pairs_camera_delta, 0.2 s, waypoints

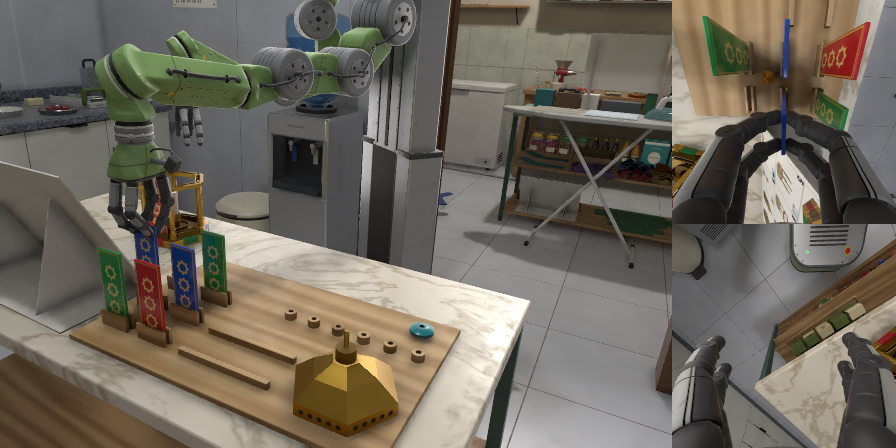R -441 -262 1541, -3 93 35, 43 33 -84, 126, tips 18 -74 147, 18 74 147, -18 74 147, -18 -74 147. L -330 6 885, -3 94 35, -47 29 -83, 0, tips 18 7 146, 18 -8 146, -18 -8 146, -18 7 146. Base. Camera 1315, 3 -94 -35

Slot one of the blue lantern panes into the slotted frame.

R: position x=+0 y=+0 z=+0 | L: position x=-3 y=-45 z=+1 rotation rx=+0.1 ry=+2.3 rz=+0.8 thumb thumb_x=+0 thumb_y=-14 thumb_z=-7 index index_x=+0 index_y=+21 index_z=-11 middle middle_x=+0 middle_y=+21 middle_z=-11 ring ring_x=+0 ring_y=-21 ring_z=-11 | base forward=+0 left=+0 turn_left=+0.0
